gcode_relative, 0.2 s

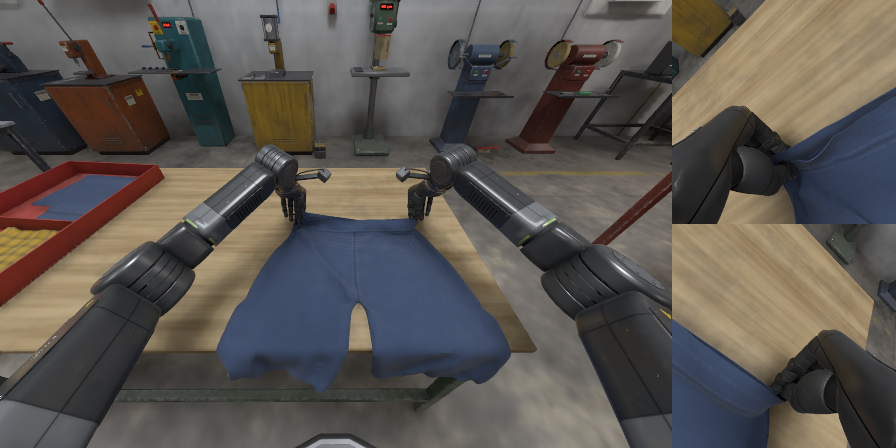R 684 -240 833, -17 0 -98, 98 5 -17, 0, tips 10 50 122, 21 43 123, 1 55 129, -13 47 122, -28 49 109. L 682 102 833, -17 0 -98, -98 5 17, 0, tips 16 -39 125, 22 -51 126, 3 -48 125, -12 -47 122, -27 -49 109. Base. Camera 166 -2 1273, 74 -1 -67, -1 -100 0

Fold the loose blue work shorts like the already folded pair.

G4 P0
